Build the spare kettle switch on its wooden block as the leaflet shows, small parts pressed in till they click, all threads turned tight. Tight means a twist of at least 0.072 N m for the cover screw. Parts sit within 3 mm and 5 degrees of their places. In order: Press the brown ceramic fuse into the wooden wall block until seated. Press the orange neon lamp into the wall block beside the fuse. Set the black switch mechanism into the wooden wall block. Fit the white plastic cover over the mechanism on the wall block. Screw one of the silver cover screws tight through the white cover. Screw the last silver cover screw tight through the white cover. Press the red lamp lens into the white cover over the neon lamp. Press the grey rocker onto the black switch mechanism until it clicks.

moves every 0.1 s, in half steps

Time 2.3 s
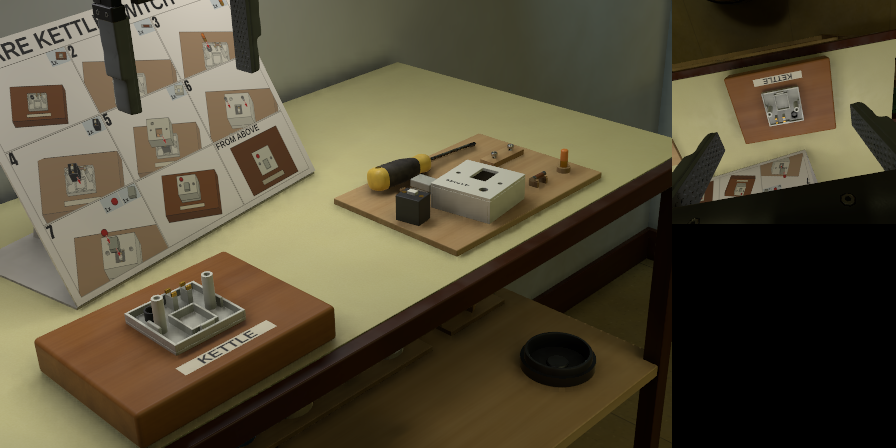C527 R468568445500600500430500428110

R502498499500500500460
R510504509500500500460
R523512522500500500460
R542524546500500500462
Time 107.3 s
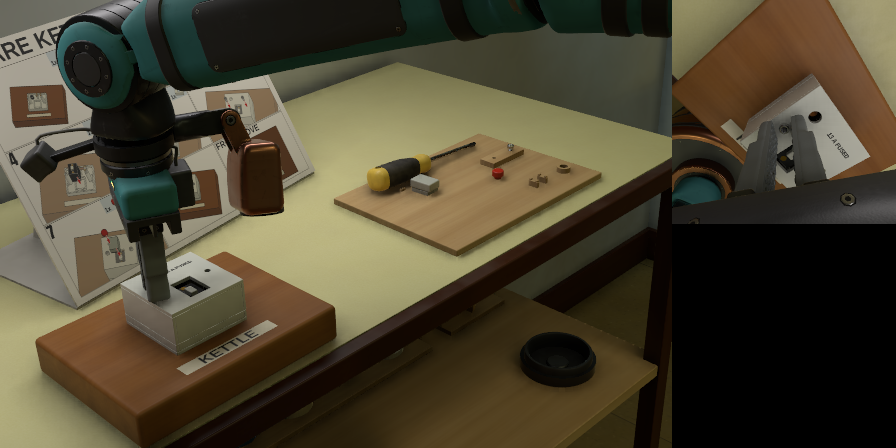C527 R452623458500600500466500594014

R502498499500358500500
R502498499500358500500
R502498499500358500500
R502498500500358500500
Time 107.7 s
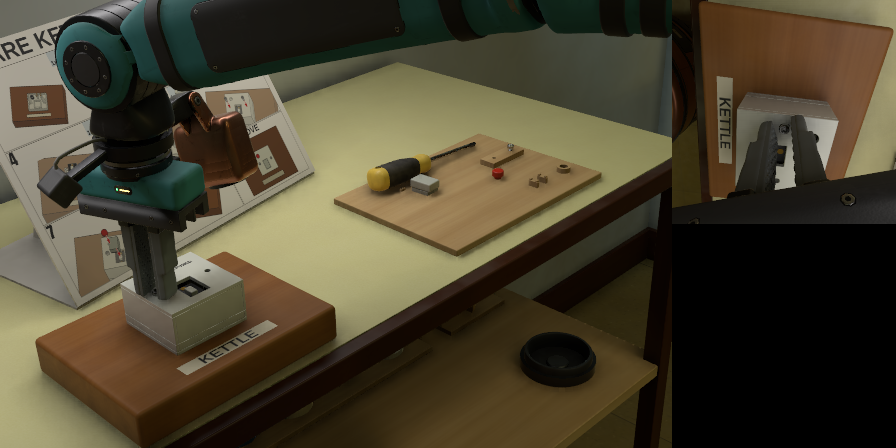C527 R452623458501600500406501534014

R502498500500360500500
R502496500500360502500
R502496499500358502500
R502496499500358502500
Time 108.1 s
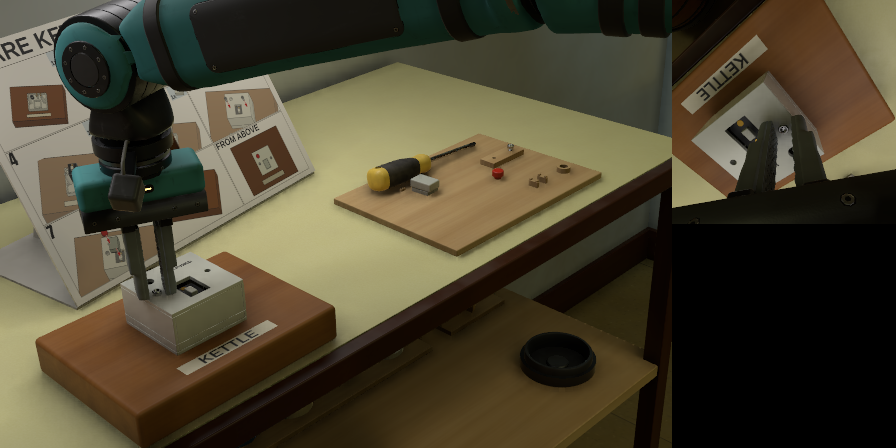C527 R452623458501600500409500459014

R502498499500358500500
R502498500500358500500
R502498500500358500500
R502498500500358502500
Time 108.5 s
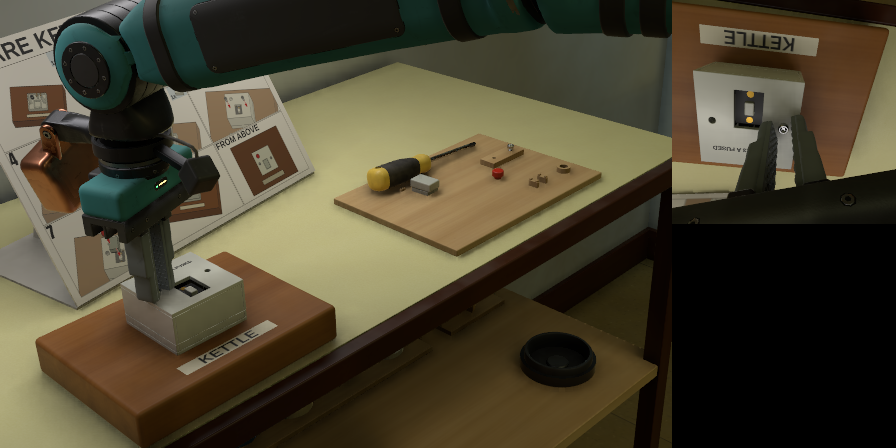C527 R452623458501600500464501407014

R502498500500360502500
R502498500500360500500
R502496499500358500500
R502496499500358500500
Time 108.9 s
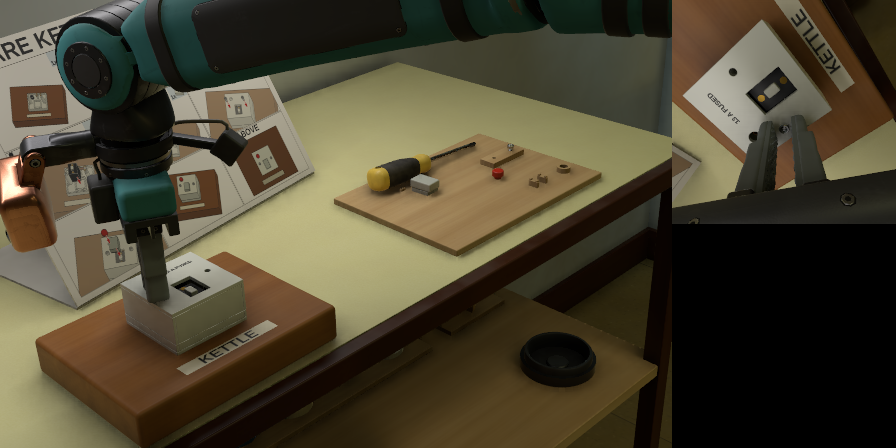C527 R452623458500600501540501408014

R502496499498358500500
R502498500498358500500
R502498500498358500500
R502498500500358500500
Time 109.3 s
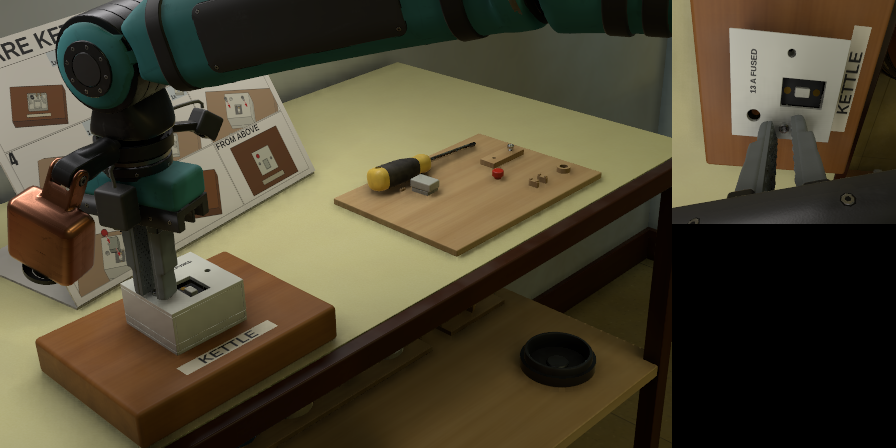C527 R452623458500600500593500463014

R502498500500358500500
R502498499500366500500
R502498499500402500500
R502498499500444500500
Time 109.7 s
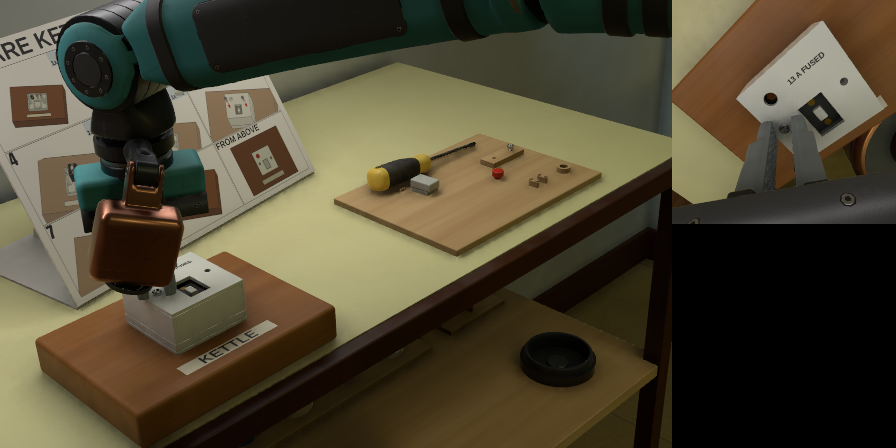C527 R452623458500600500594500534014

hold
hold
hold
hold
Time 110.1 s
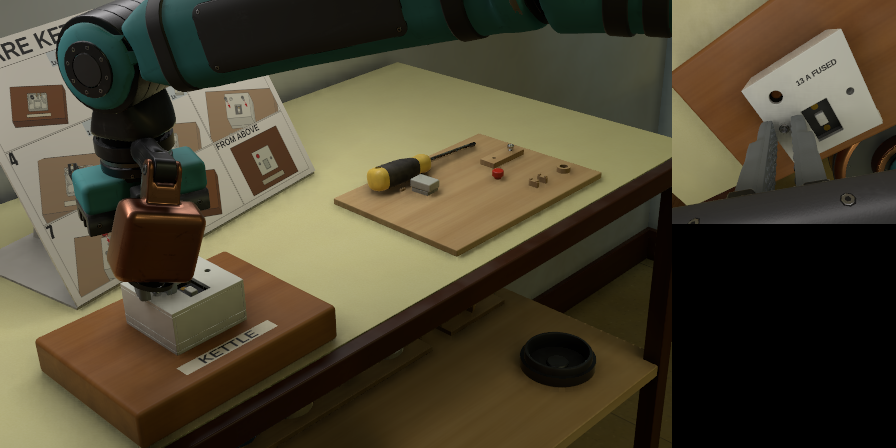C527 R452623458500600500590500543014

R502496500500500500486
hold
hold
hold
R502498500500508500500
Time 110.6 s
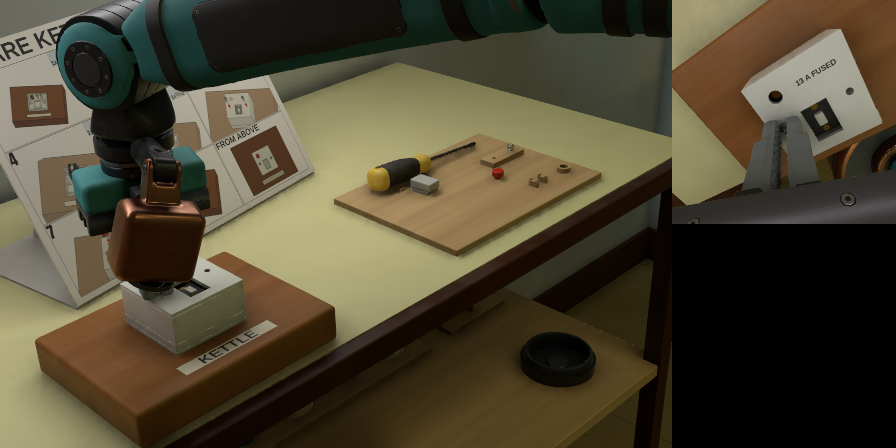C527 R452623458500600500590500543007

R502498500500544500500
R502498500500586500500
R502498500500618500500
R502498500500634500500
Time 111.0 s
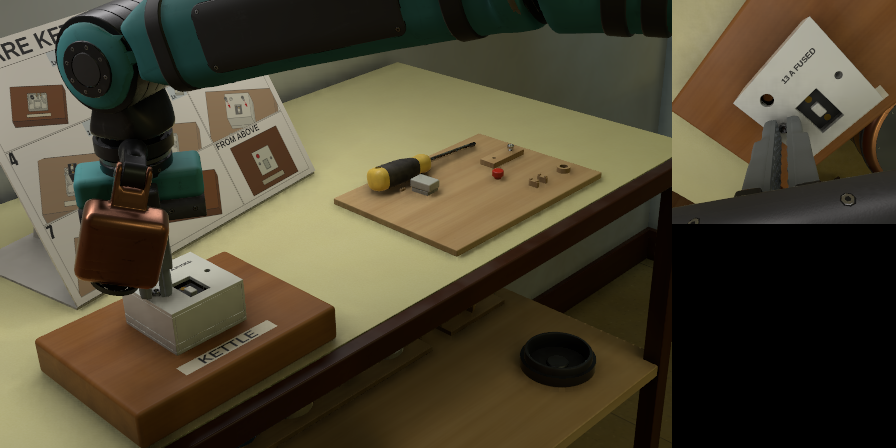C527 R452623458500600500600500509007

R502498500502638500500
R502498500502640500500
R502496500502642500500
R502496500502642500500
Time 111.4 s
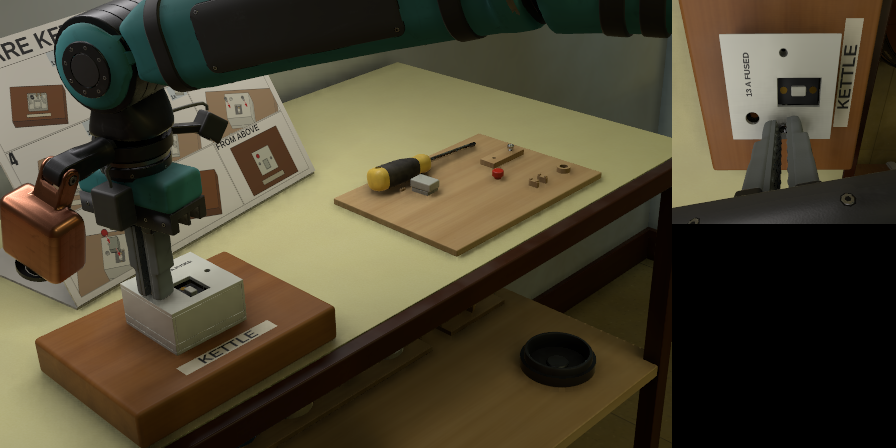C527 R452623458500600500578500438007

R504496501502642500500
R504496501502642500500
R504496501502642500500
R504496501502642500500
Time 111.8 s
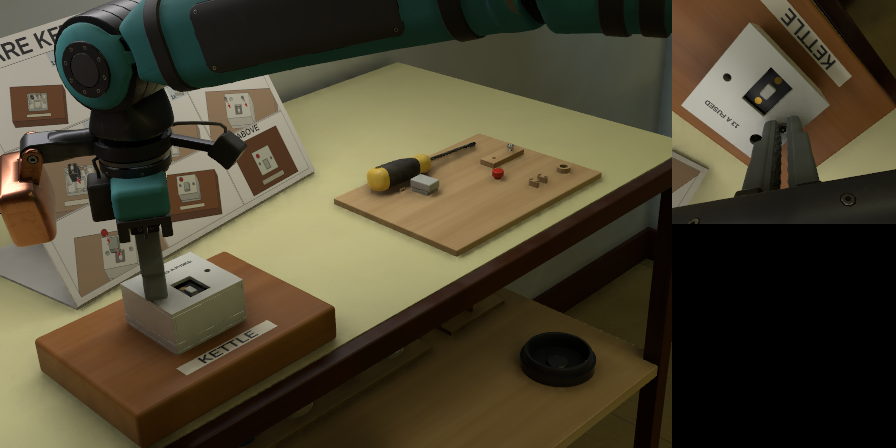C527 R451623458500600500511500401007

R504496499502642500500
R504496499502640500500
R504496499500640500500
R502496499500636500500
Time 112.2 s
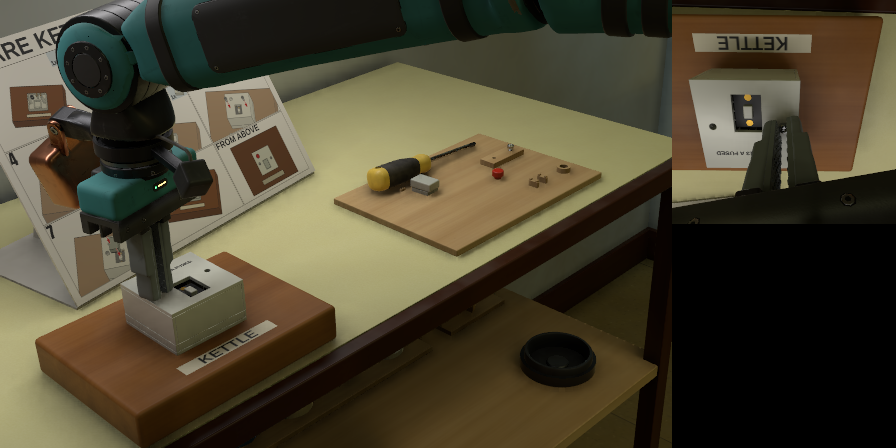C527 R452623458500600500439500421007

R502496499500614500500
R502498500500466500500
hold
hold
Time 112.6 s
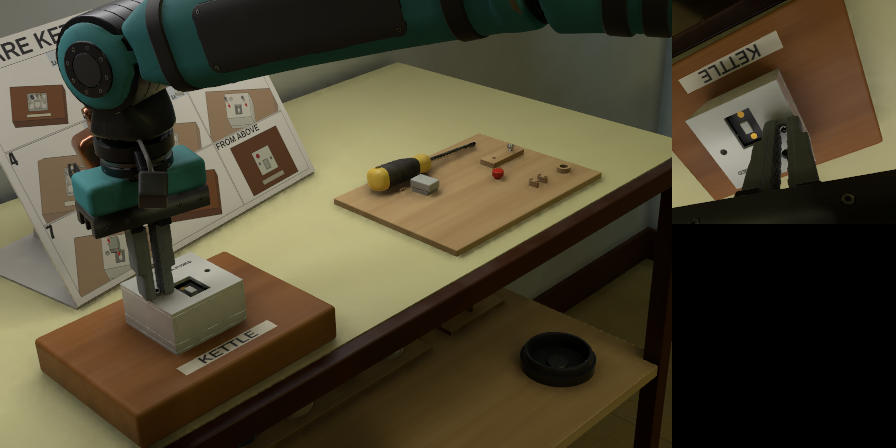C527 R452623458500600500420500439007

hold
hold
R502498500500528500500
R502498500500564500500
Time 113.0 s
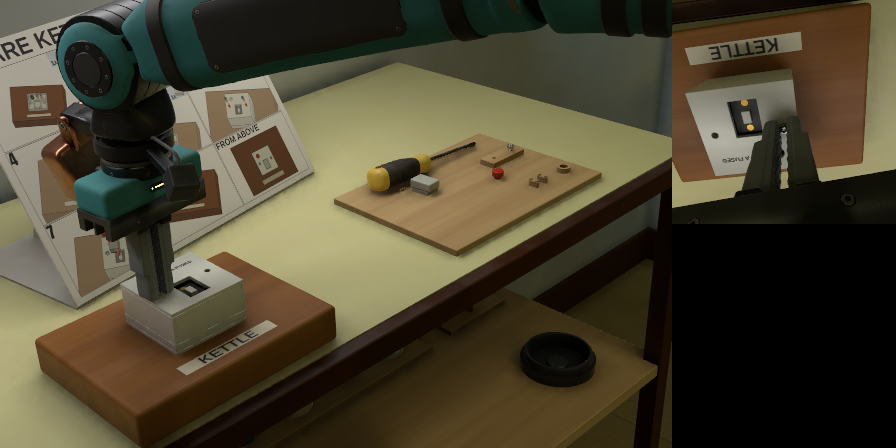C527 R452623458500600500434500425007

R502498500500594500500
R502498499500602500500
R502498499500584500500
R502498499500560500500
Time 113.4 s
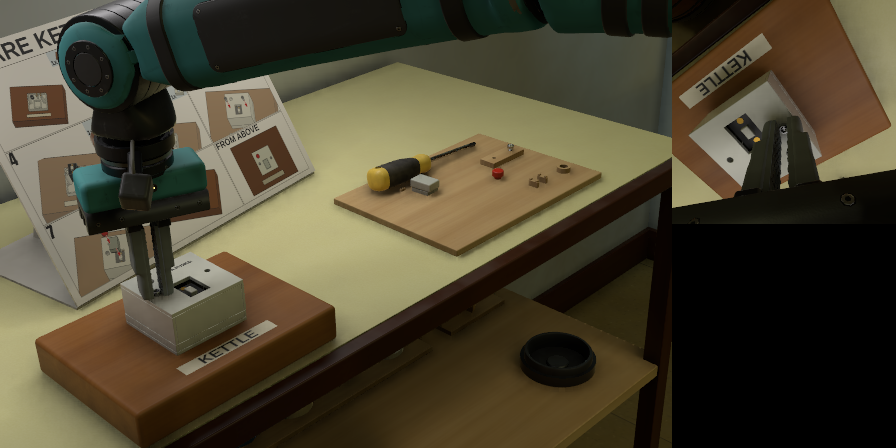C527 R452623458500600500406499466008

R502498500500540500500
R502498500500532500500
R502498500500528500500
R502498500500528500500
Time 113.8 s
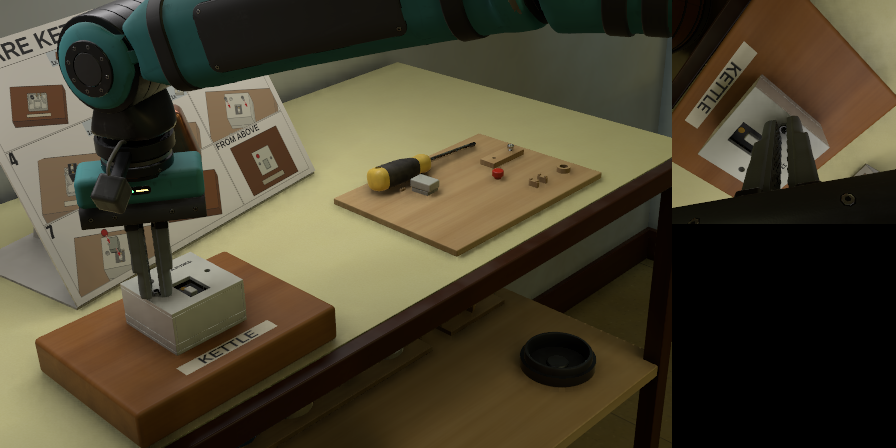C527 R452623458500600500401500484007

R502498499500528500500
R502498499500526500500
R502498499500520500500
hold
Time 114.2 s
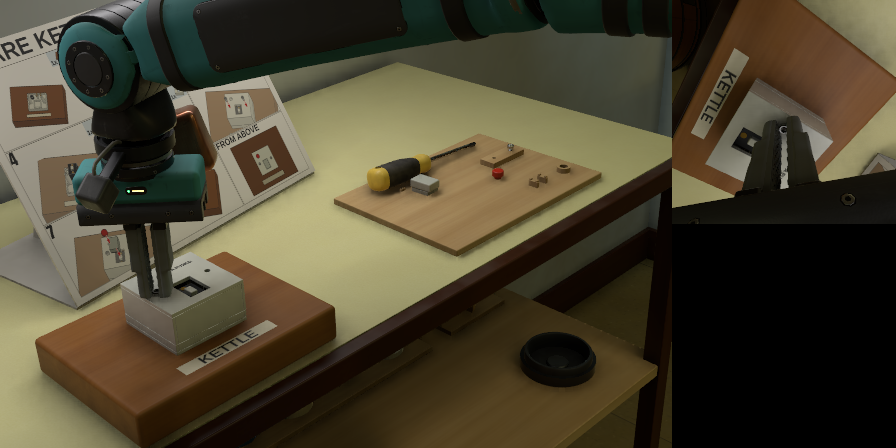C527 R452623458500600500400500500007

hold
hold
hold
R502498500500500500517
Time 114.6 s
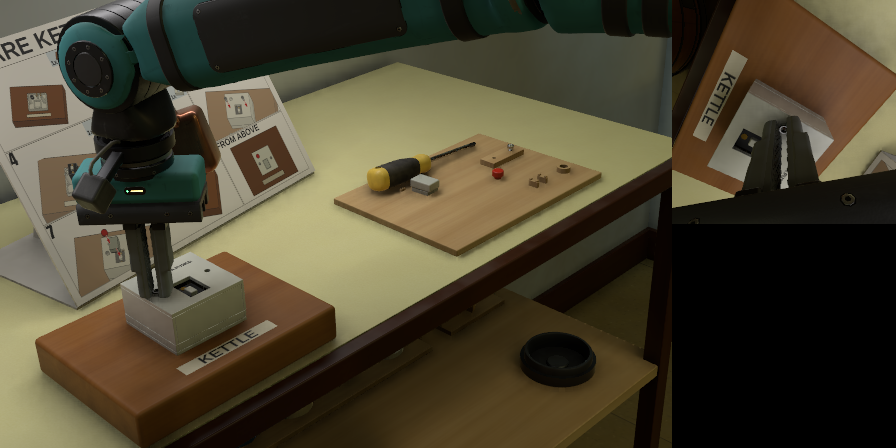C527 R452623458500600500400500503007

hold
hold
R502496499
hold
R502488499
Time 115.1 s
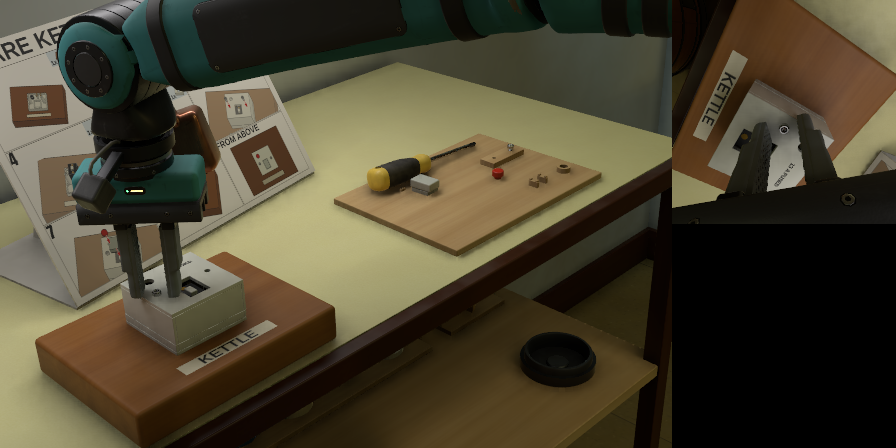C527 R452623458500600500400500502024

R505480503
R521474522500494500500
R541474543500486500500
R560480566500474500500
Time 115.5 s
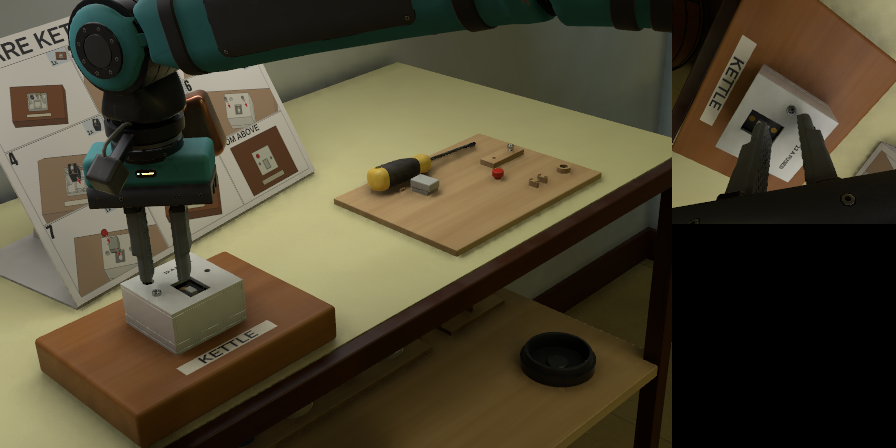C527 R455620462500600500400500498024

R572488582502462500500
R581496590502456500500
R584500593502452500500
R584504593500450500500
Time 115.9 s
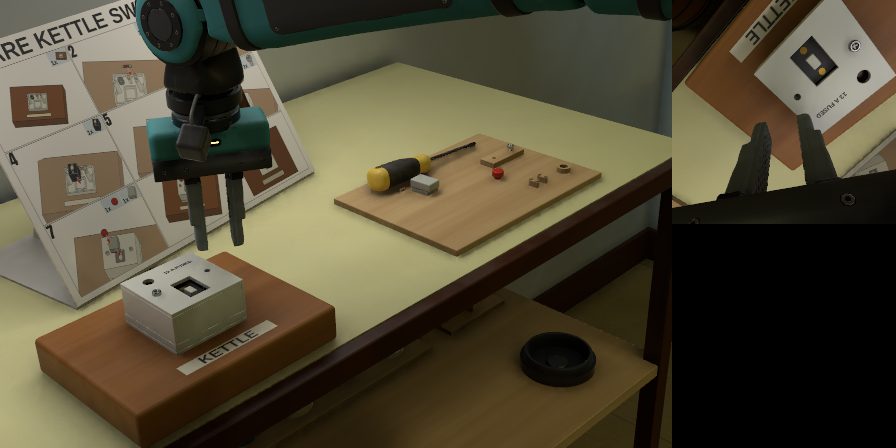C527 R467619476499600500403499475024

R582506593500450500500
R582506593500450500500
R582506593502450500500
R584508593502450500500
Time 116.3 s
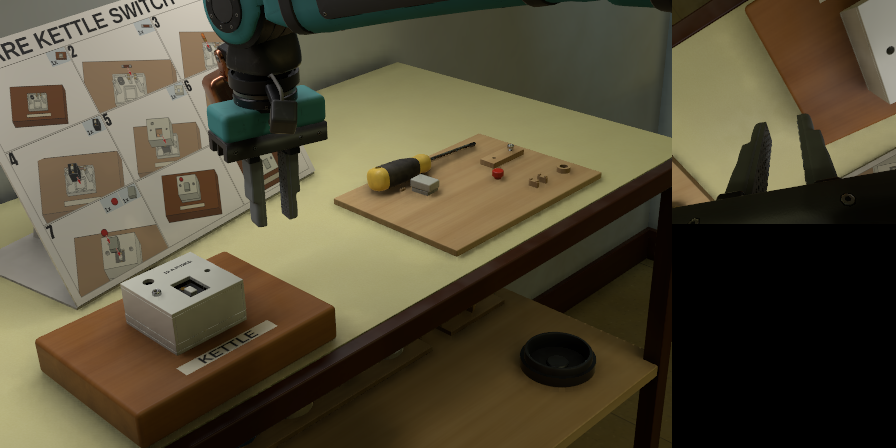C527 R480620491499600499414499449024

R584510593502448499500
R583510591502448499500
R583510591502450499500
R583510591502450500500
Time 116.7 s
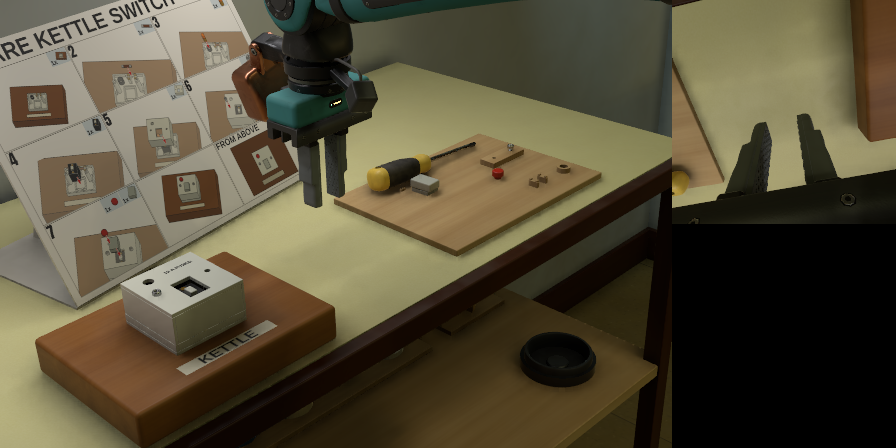C527 R491622504500600500429500430024

R582510593502450500500
R582510593500450500500
R582510593500450498500
R583512591500450498500
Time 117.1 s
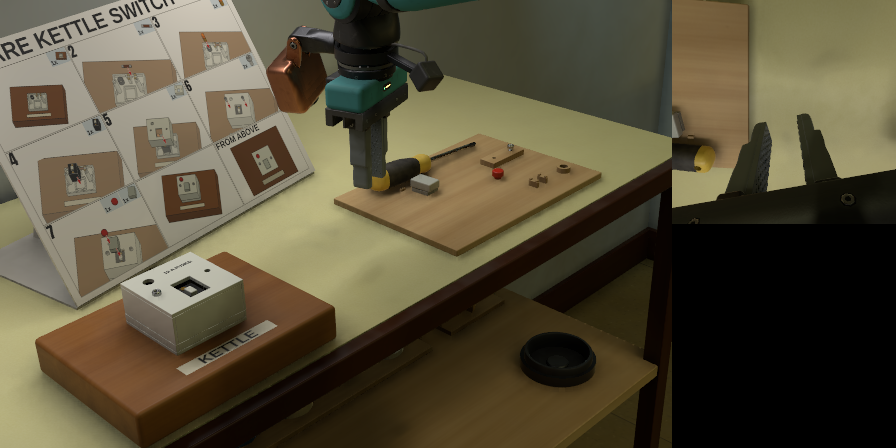C527 R506624520499600500454499411024

R583512591502450499500
R583512591502450500500
R581512590502450500500
R581512590500450500500
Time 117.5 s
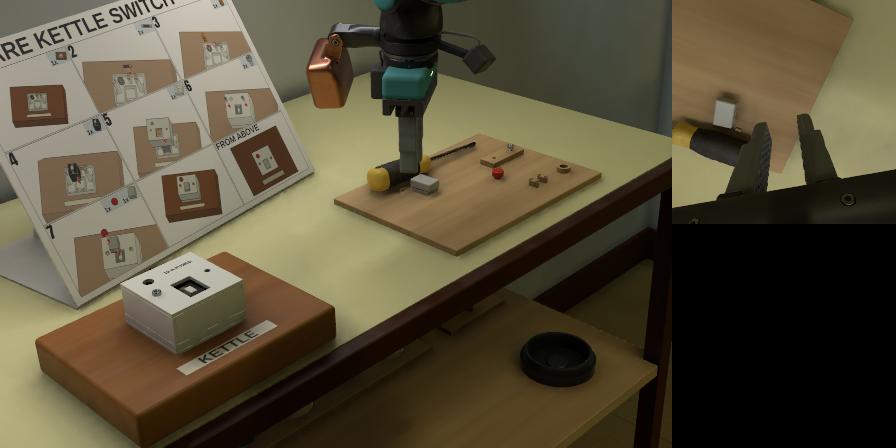C527 R518627535499600500480500402024

R581512590500450498500
R581512590500448498500
R581512590502448499500
R581514590502450500500
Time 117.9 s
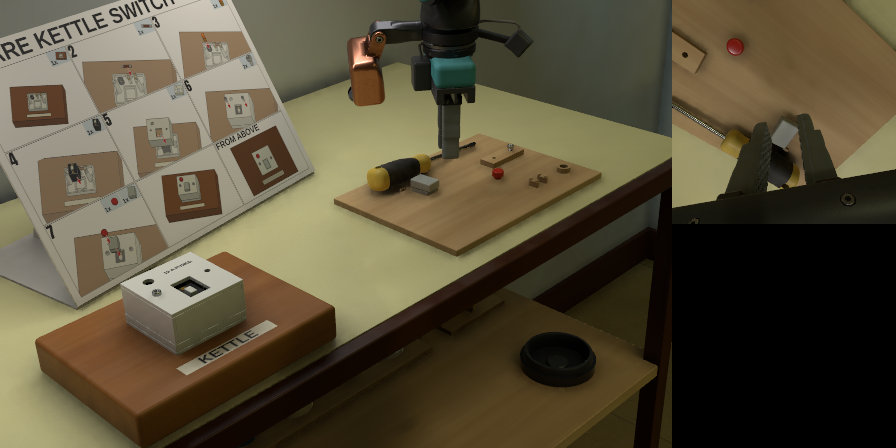C527 R530629548500600500505500400024

R581514590502450500500
R581516590500450500500
R581514590500450498500
R576516585500454498500
